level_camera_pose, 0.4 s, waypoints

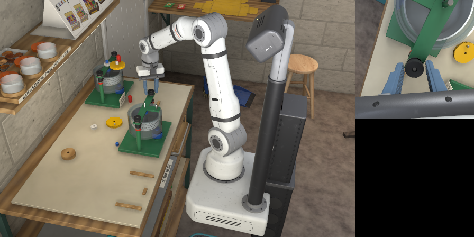R -106 965 1495, 0 100 1, -96 0 -28, 35. Base. Camera 1166, 1 60 80, 100 -1 0
R473741624500600501404500472035 B500500500

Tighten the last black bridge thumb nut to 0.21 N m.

R474741624499600501425499566024
